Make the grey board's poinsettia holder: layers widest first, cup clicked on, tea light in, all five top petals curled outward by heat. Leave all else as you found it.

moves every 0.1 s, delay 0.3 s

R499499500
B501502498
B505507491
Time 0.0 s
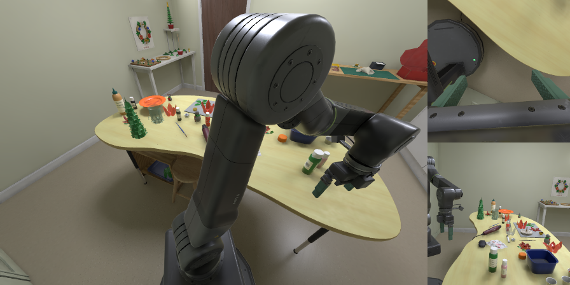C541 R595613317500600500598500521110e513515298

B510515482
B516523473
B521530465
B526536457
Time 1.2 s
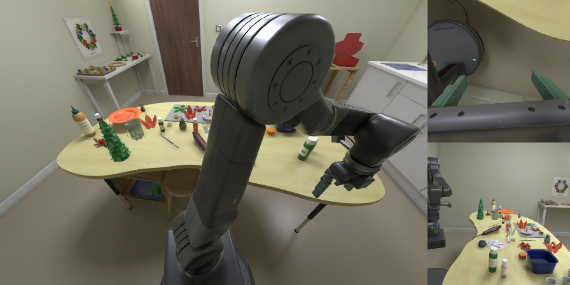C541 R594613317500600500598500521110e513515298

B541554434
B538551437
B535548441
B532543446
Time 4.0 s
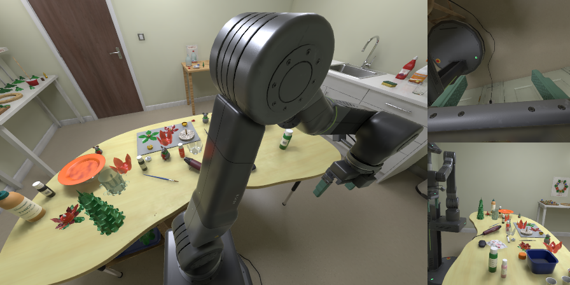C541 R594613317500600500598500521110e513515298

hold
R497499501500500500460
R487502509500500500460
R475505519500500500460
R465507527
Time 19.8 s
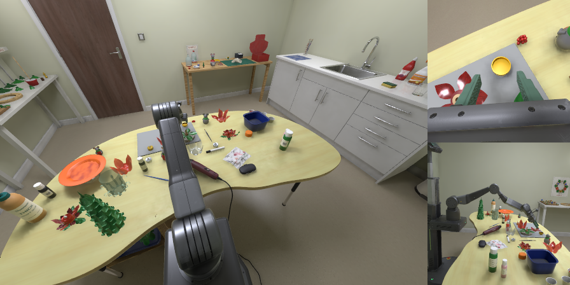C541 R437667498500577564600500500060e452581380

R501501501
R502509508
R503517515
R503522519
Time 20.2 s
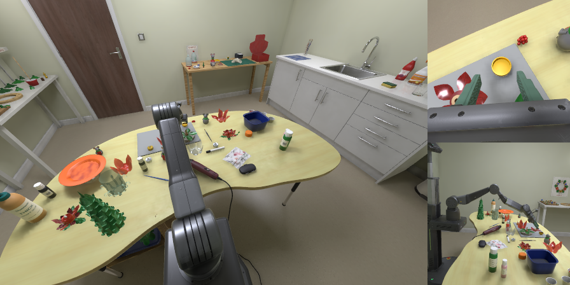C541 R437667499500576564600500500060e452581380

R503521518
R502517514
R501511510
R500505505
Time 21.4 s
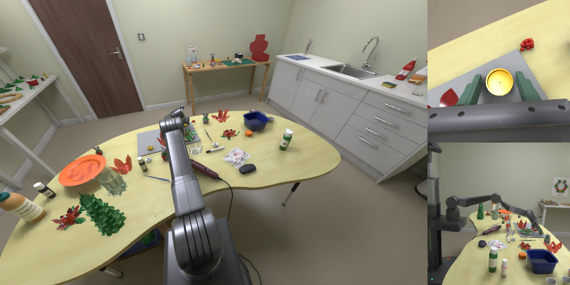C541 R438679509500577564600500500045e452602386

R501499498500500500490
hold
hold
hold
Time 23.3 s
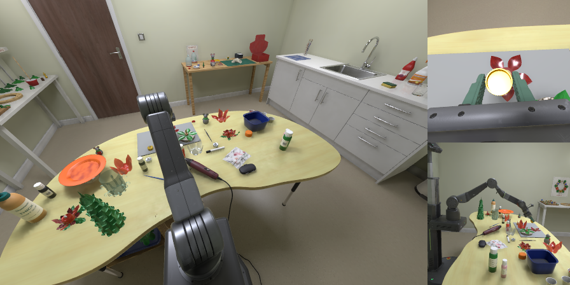C541 R407659478470577557588499547045e445565369

R463501459499484500500
R463506460499484500500
R464511461500484500500
R466519462500484500500
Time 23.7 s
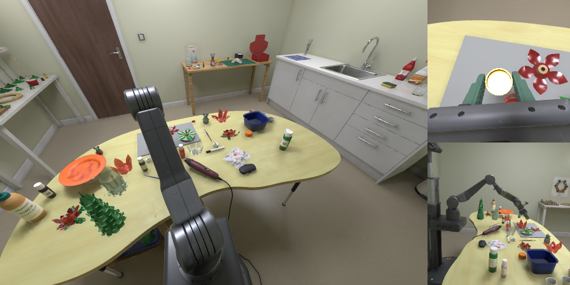C541 R391658461457577548574500567045e441558362

R470525466500484500500
R478533474499485500500
R486535483500487501500
R494529491500492501500
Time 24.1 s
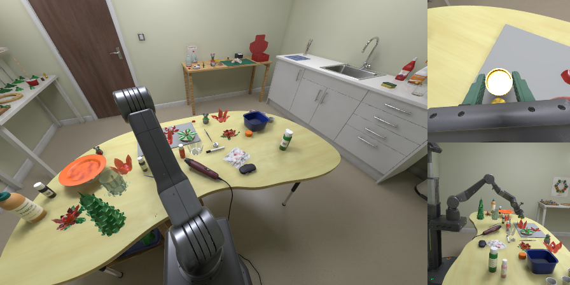C541 R376666445447577537557499582045e436559359

R499518497500496500500
R501508499
hold
hold
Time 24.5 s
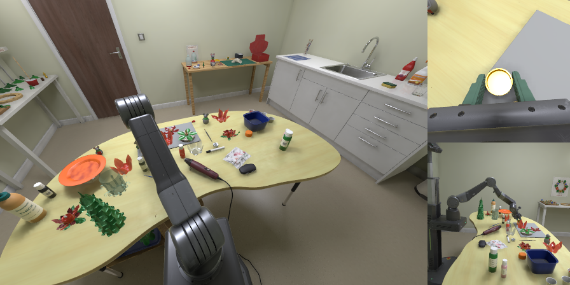C541 R372679441443577529546500589045e433567363

hold
hold
hold
R502499500
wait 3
R501499499500500500515
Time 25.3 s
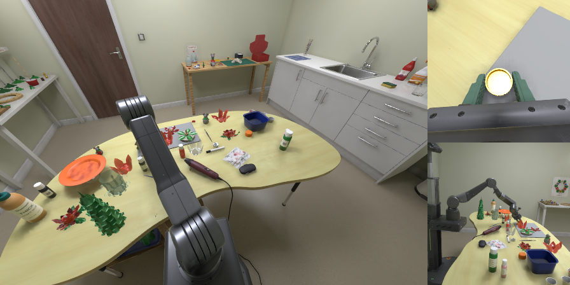C541 R372679441443577529545500589045e433567363

hold
hold
hold
hold
hold
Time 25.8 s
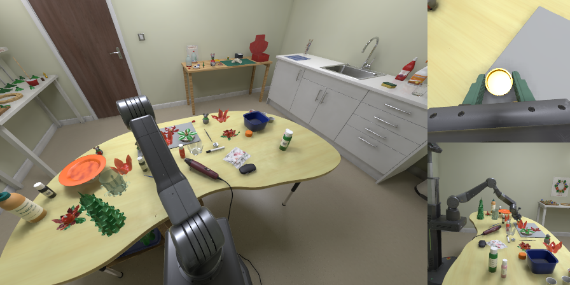C541 R373680441443577529545500589060e433567363

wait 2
R501484500
R502470501500501500477
R506464505500507499500
R512467511499513498500
R518471519498517498500
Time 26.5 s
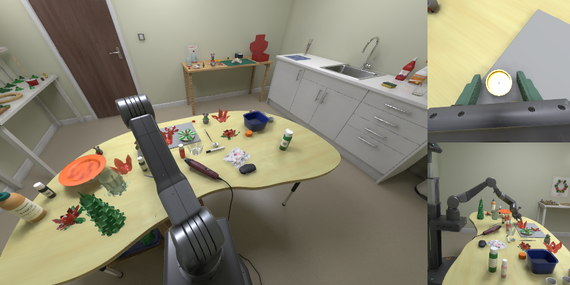C541 R373673441443577529546500589060e434563361

R524477526498518498500
R528483530498518498500
R529487530498518498500
R530490530498518498500
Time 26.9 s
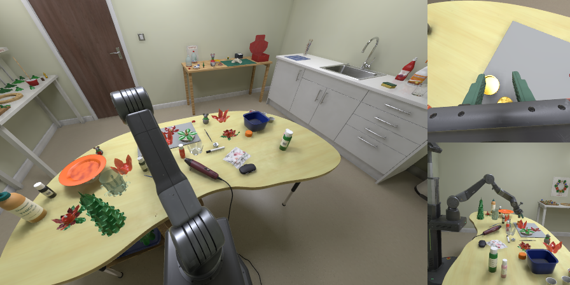C541 R380661449453579539564500576037e436557358

R531493531498519498500
R531496531498519498500
R531499531498518498500
R531502531498518499500
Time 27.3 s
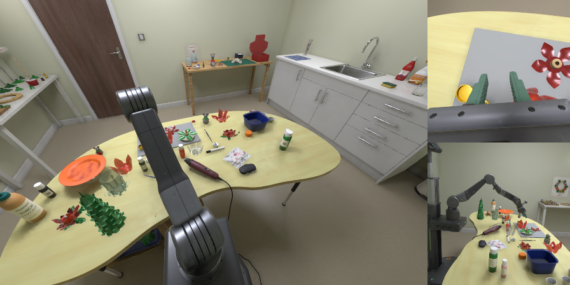C541 R392657463467582547582500557037e439559362

R530506530498518499500
R529512528497518499500
R525517524497517499500
R519521517498515500500
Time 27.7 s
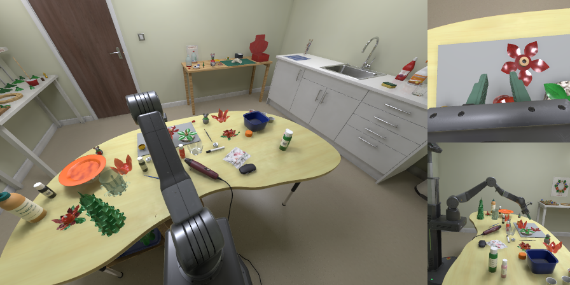C541 R405658476483585551595500533037e441567368

R511520509499512500500
R505512503
R501503500500502500500
hold
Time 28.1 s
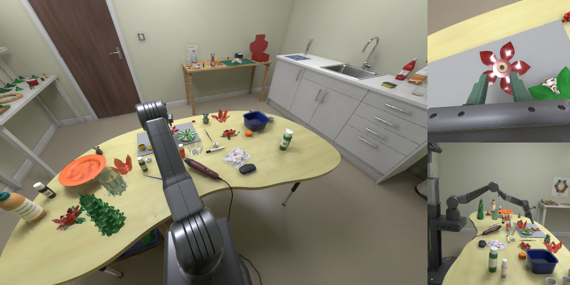C541 R413667484494587550599500511037e441578374

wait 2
R501499499
R501505502
R500514508
R500522512
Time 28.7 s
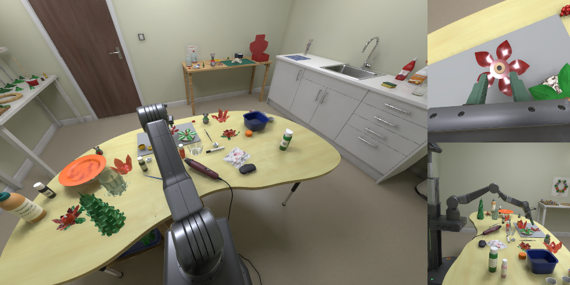C541 R413668484495587550600500509037e441579374

R500524513
R500520511
R500515508
R501509505
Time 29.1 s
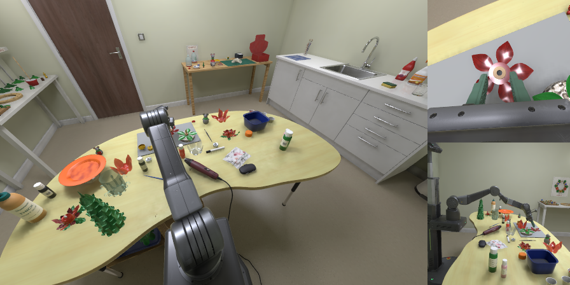C541 R413676489495587550600500509037e440590378

R501504502
hold
hold
R501498499500500500497
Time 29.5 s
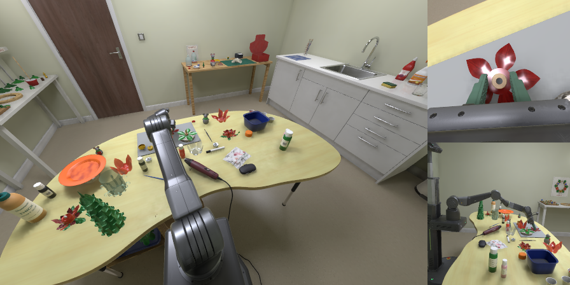C541 R413682492495587550600500509037e440597380

hold
hold
R501499499500500500497
hold
R500499499500500500497
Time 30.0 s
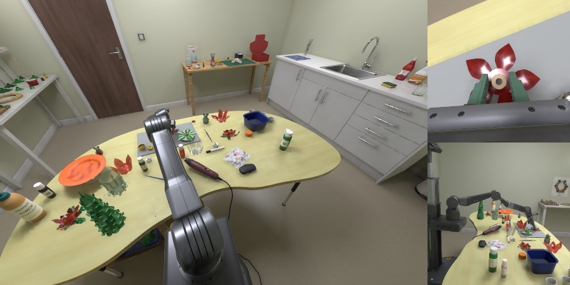C541 R413681492495587550600500509034e440597380

hold
R501499499500500500497
R501499499
R501499499501500500497
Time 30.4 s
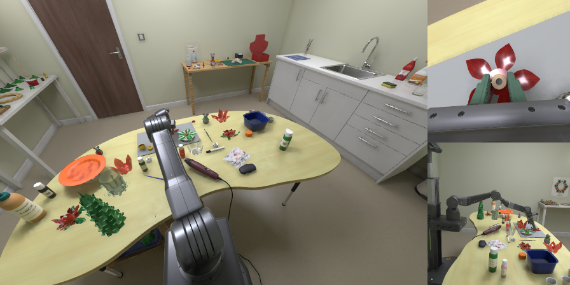C541 R413681492496587549600500509028e440597380

hold
R501499499500500500497
hold
hold
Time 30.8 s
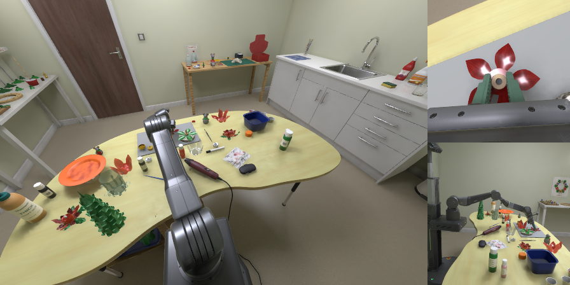C541 R413681492496586550600500509025e440597380

R499493506
R497486512
R498479510
R501472503
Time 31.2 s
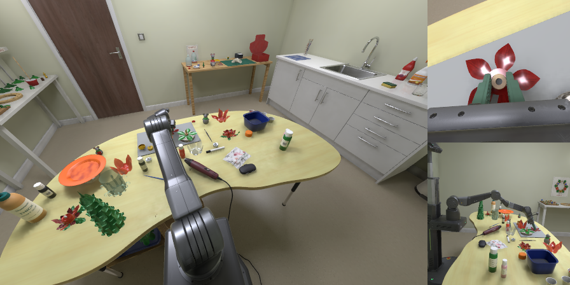C541 R412680493496587550600500509024e440598380

R505466497
R511464493
R521466487
R530470481
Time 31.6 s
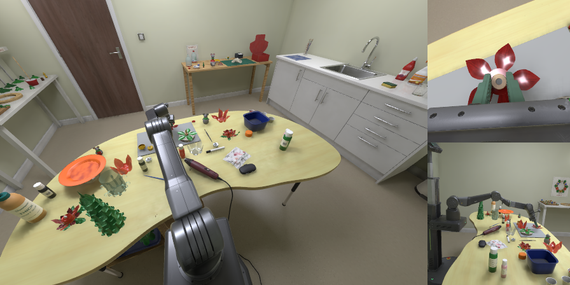C541 R412670495496587550600500509024e440596380

R537477476
R540484474
R541491473
R541496474
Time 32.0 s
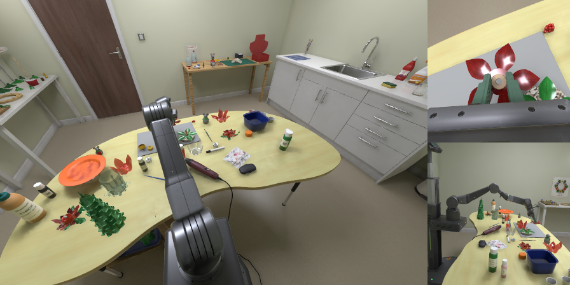C541 R424657488496586550600500509024e447573375

R539504476
R533510479
R522514486
R512515492
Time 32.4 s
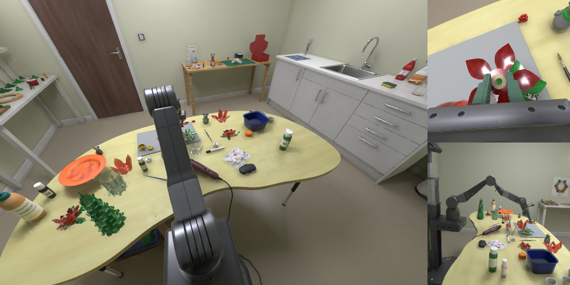C541 R441656478495586550600500509024e456558369

R504510496
R501503498
hold
hold
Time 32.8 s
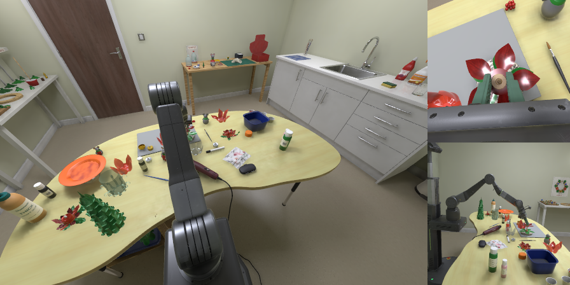C541 R447662473496587550600500509024e459557369

hold
hold
R499499499
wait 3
R501504500
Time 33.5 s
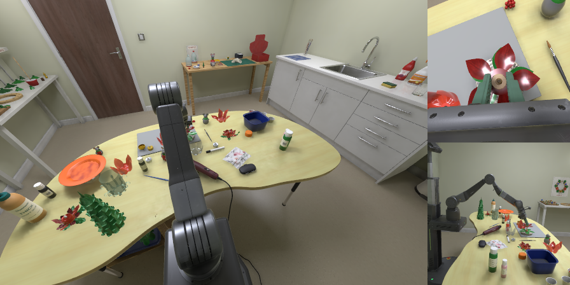C541 R447662473496587550600500509024e459557369

R501509500
R501513500
R500514499
R500516499
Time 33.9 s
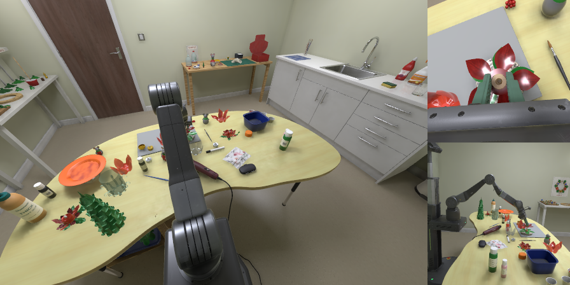C541 R447664474496587550600500509024e458559370

R500517499
R501511499
hold
hold
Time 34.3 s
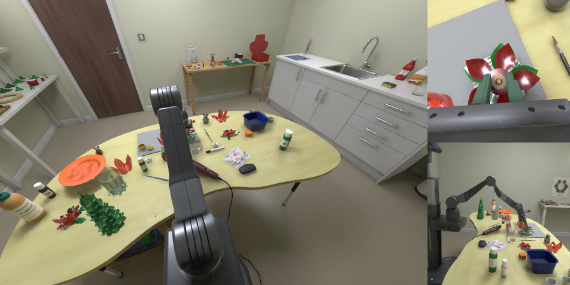C541 R447671474496587550600500509024e458563373

R500499499
R500499499500500500516
hold
hold
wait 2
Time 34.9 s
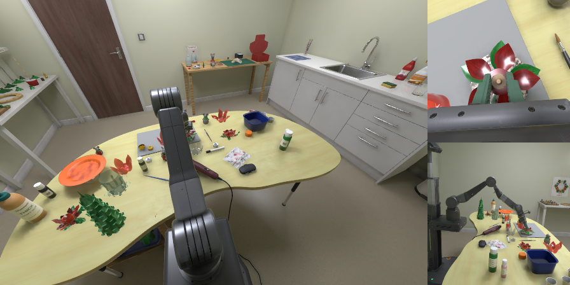C541 R447672474496587550600500509024e458563373

hold
R500486499
R500474499500501500500
R499471498498506500500
R497478496495512500540
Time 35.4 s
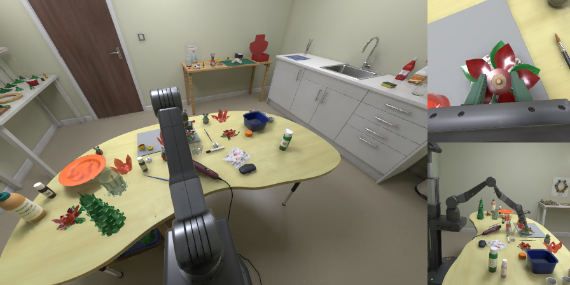C541 R447670473496587550600500509040e458562372

R492483494494515500540
R489486491493516501540
R486487490493517501540
R484489490493517501540
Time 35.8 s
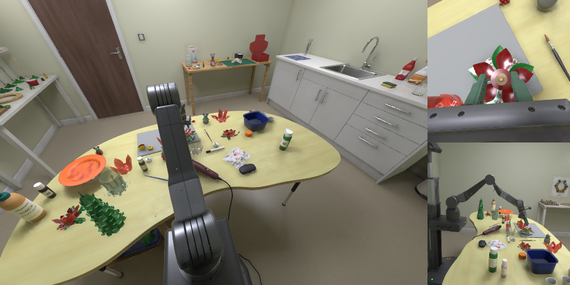C541 R445660472503589545600500494040e456558369

R483491490493517502532
R483492489493517503500
R483493489493517503500
R481495488493517503500
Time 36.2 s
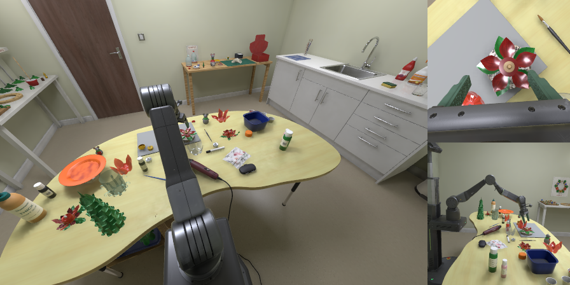C541 R439656468511594533595500469110e451560368

R481496489494517503500
R481496489494517504500
R481498489494516505500
R480499489494516505500
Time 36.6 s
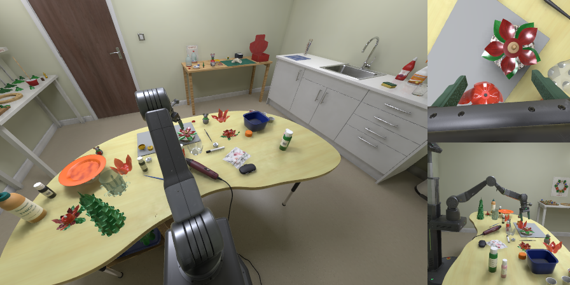C541 R431653464513597521584500446110e446563368

R480500489495517505500
R480502489495517506500
R481504489496517506500
R482506490496517506500
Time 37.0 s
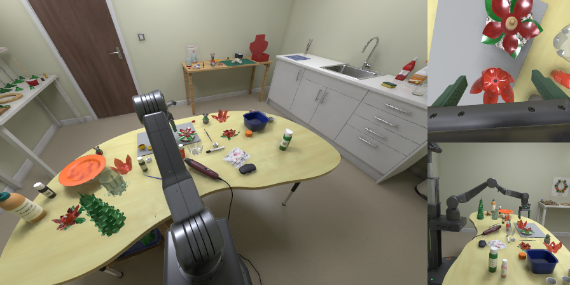C541 R422653459510599509568500427110e443568369

R486511492496516506500
R491513495497514506500
R496508497499508504500
R499502498500503501500
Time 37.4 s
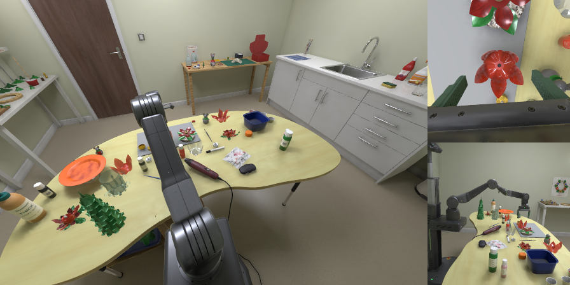C541 R414657455503600501548500412110e441571370

hold
R501499500
hold
R501501499
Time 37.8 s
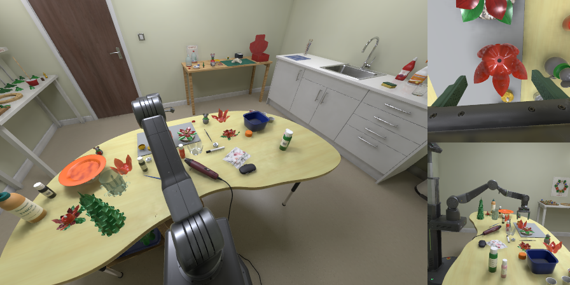C541 R413659455500600500541500409110e440572371

R502511499
R502522499
R502530499
R501532499500500501500
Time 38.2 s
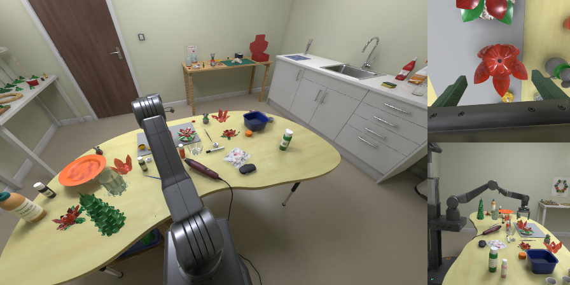C541 R413661455500600500541500409110e440572371

R501532499
R501529499
R499528500
R495527503502500501482
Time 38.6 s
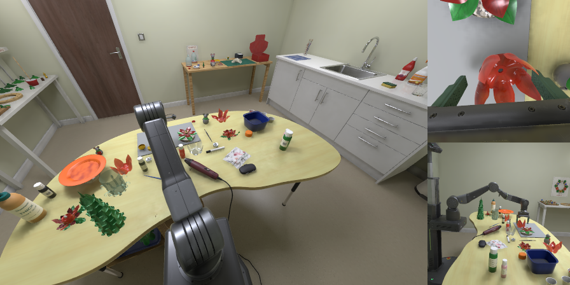C541 R413673455500600499541499409110e439578374

R498511502
R500502500
hold
hold
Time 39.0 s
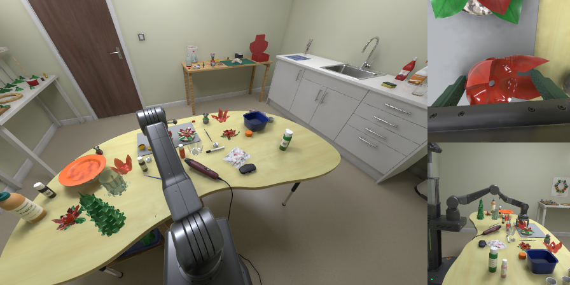C541 R413682454500600498541498409110e438584375

hold
hold
hold
hold
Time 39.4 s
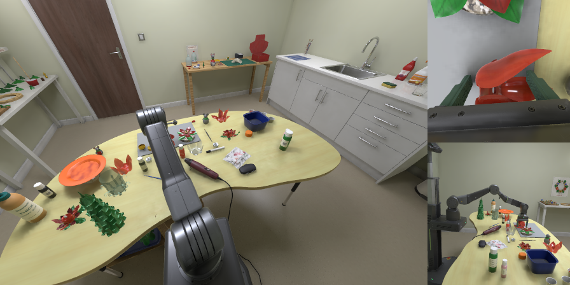C541 R413682455500600500541500409092e439583375

hold
hold
R501499499
hold
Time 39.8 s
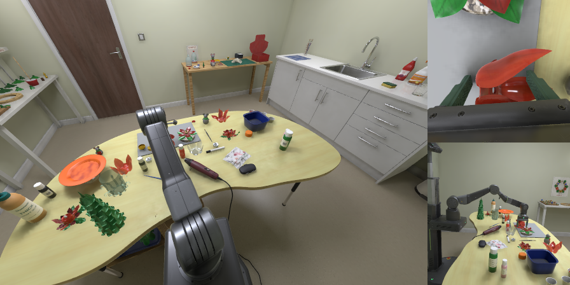C541 R413682455500600500541500409092e439583375

hold
R501499499500500500497
hold
hold
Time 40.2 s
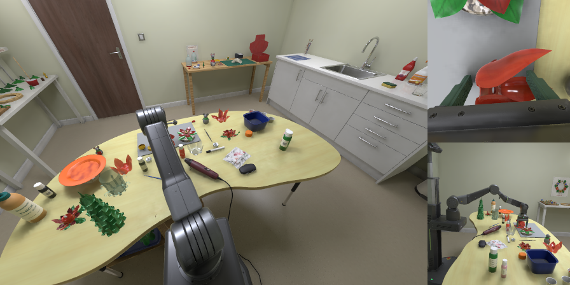C541 R413682455500600500541500409092e439583375

hold
hold
R501500500501500500497
hold
